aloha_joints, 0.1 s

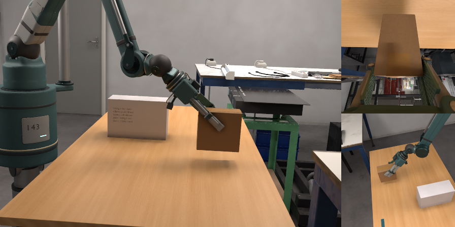R joints -24 37 156 23 47 -31, 805 434 160, 51 53 -67, -72 70 1, 82. Torso joints 192. Camera 1767 -654 507, -73 65 -22, 66 75 4
[-0.413, 0.643, 2.724, 0.398, 0.821, -0.539, 0.50, 0.192]

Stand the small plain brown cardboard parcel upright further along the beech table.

[-0.342, 0.650, 2.711, 0.444, 0.843, -0.617, 0.48, 0.192]
